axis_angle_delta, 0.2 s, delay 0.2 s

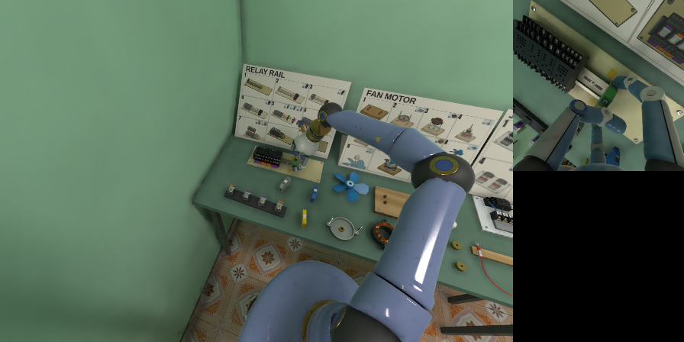R 580 228 32, -3 32 -95, 4 -95 -32, 52, tips 0 28 103, 33 15 149, -34 15 149. Base. Head 20 53. Camera 10 176 687, 57 21 -80, 35 -94 0

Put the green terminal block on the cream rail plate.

position: 0.0 3.1 0.0; rotation: 0.03 0.05 -1.00 1.2; gripper: 3.7; thumb: 0.0 0.0 0.0; index: -1.5 -0.2 -0.3; middle: 1.4 -0.2 -0.3
base: 0.0 0.0 0.0
